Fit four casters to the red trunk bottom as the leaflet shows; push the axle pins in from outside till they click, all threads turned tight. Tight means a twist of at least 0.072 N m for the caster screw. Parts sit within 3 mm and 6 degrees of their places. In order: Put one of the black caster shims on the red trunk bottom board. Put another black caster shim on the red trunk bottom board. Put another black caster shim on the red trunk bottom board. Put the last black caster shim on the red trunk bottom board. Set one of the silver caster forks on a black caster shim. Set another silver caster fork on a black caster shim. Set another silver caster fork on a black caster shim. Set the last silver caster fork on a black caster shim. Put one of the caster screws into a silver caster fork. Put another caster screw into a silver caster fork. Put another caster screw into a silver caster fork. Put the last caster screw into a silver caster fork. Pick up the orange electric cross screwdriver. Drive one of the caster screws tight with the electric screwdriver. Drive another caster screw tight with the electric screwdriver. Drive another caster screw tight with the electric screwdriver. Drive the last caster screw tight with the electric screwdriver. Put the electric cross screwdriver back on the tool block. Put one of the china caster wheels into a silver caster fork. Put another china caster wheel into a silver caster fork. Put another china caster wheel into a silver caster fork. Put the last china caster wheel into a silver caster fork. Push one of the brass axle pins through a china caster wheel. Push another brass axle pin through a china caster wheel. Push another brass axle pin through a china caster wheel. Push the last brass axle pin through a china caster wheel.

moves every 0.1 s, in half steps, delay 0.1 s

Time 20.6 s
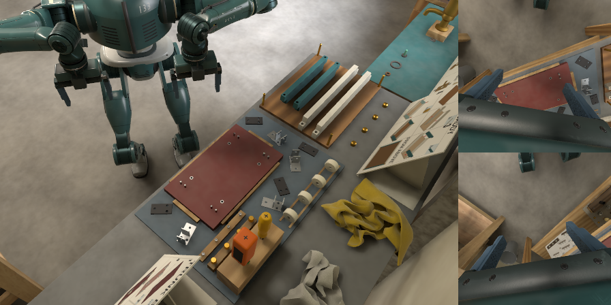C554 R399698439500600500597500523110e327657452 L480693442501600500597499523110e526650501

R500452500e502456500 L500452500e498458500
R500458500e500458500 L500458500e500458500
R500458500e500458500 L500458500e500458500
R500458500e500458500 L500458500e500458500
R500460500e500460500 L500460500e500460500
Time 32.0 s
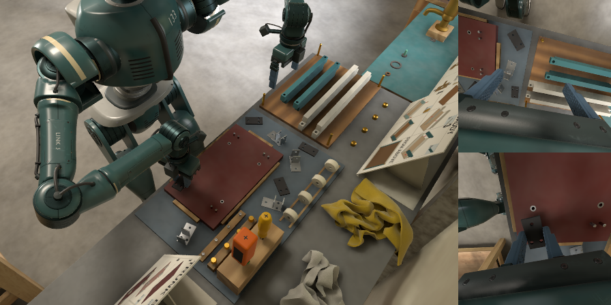C554 R468733389499600500583500444031e416667337 L547699467500600500566500575110e543645542

R504502502
hold
R500500500500500500500
hold
R500500502
R506502510
R513506517502502498500
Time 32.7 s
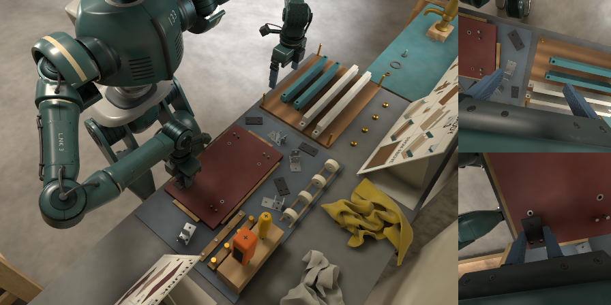C554 R469733390499600500575500434031e418668338 L547699467500600500566500575110e543645542

R510508512
R504510504500500500500
R500510500
R500508500
R500506500
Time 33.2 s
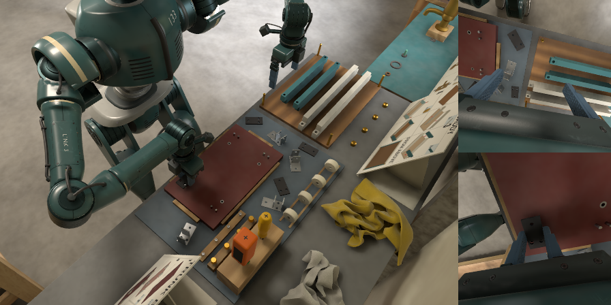C554 R471736393500600500575500434031e421670339 L547699467500600500566500575110e543645542

R500502500
hold
hold
R500510500
R500518500500500500513
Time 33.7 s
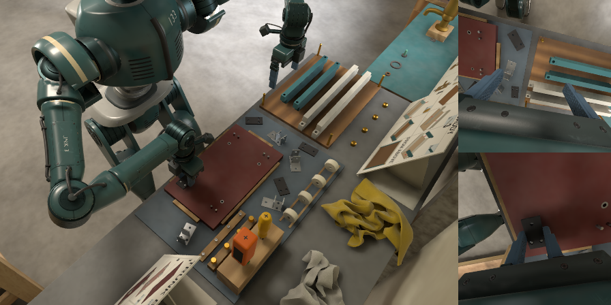C554 R471737393500600500575500434031e421671339 L547699467500600500566500575110e543645542

R500514500
hold
hold
R498496498500498500500 L496506498500504500465
R492474488500488500500 L474538489500530500500
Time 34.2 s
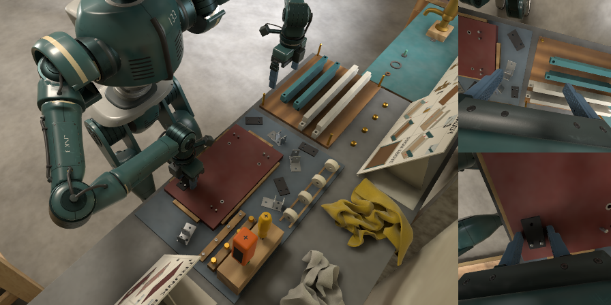C554 R471739393500600500575500434044e420672339 L547699467500600500566500575110e543645542

R485452475500474500500 L451574480500558498500e517498475
R474446459500456500500 L439590476500570498500
R466448445500444500500 L439588476500570500500
R462450438500438500500 L439592476498570500500
R462452438500436500500e420448493 L447594478498564500500
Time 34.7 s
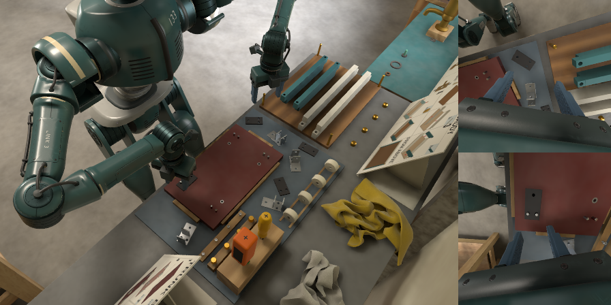C554 R464726383500600500594500465044e410663335 L533720461500600501596500528075e549645533

R462450438498436500500e424454501 L466588487500546500500
R464450439498436502500 L488574496500524500500
R462450438500436502500 L498542500
R462450438500434502500 L500514500
R462452438498434500500 L502500498498500500500
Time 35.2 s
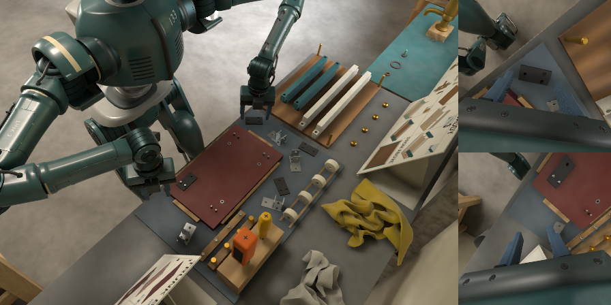C554 R454712366500600501597500525044e387652336 L527739459500600500600500498075e554651521

R464450439498436500500
R464450439500436502500
R466454443500440502500
R477472465498462502500
hold
